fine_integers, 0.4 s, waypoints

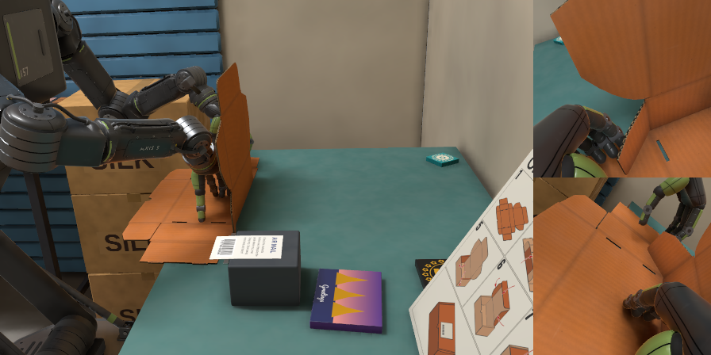R 473 -64 794, 1 3 -100, 12 99 3, 96, tips 15 -14 122, 21 107 124, 5 104 124, -12 107 122, -28 105 102. L 484 157 832, -1 -39 -92, -100 2 1, 49, tips 14 -15 124, 21 -80 125, 4 -78 125, -12 -79 122, -28 -81 109. Base. Camera 721 -1141 1297, -10 92 -38, 99 9 -5
47294,-6387,79440,1841,31241,491,9600,1542,-1406,12239,2123,10674,12384,487,10419,12446,-1229,10729,12158,-2841,10471,10188,48414,15723,83172,19813,-20147,3946,4907,1448,-1491,12423,2127,-7980,12508,414,-7815,12546,-1214,-7871,12176,-2782,-8068,10930,0,0,0

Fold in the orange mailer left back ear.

47060,-6664,78355,1859,31351,138,9600,1476,-1085,12345,2143,10561,12451,274,10861,12590,-1254,10744,12133,-2825,10493,10224,46265,9796,81877,20459,-20972,3242,4806,1399,-1502,12446,2129,-7770,12533,417,-7803,12546,-1231,-7920,12186,-2780,-8015,10926,2,1,1
